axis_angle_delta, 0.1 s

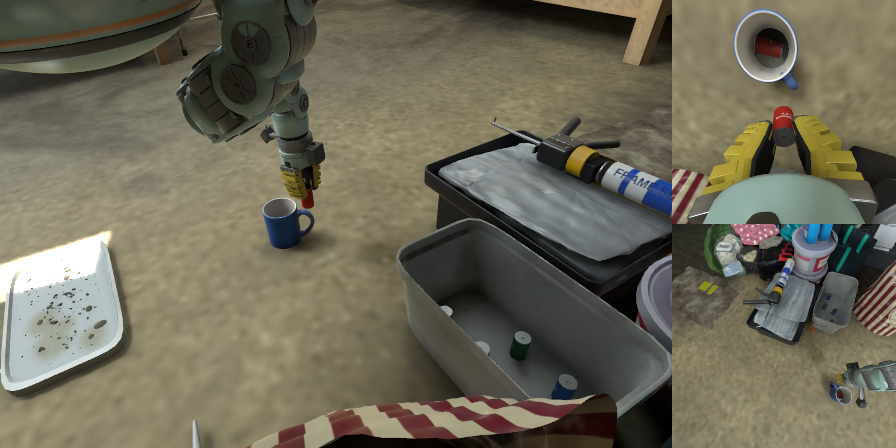R 149 244 169, 6 0 -100, 29 96 2, 17. Camera 445 -448 658, -25 74 -62, 96 26 -8

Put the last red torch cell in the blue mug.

position: -3.8 1.3 -0.8; rotation: 0.56 0.77 -0.31 0.6; gripper: 0.7
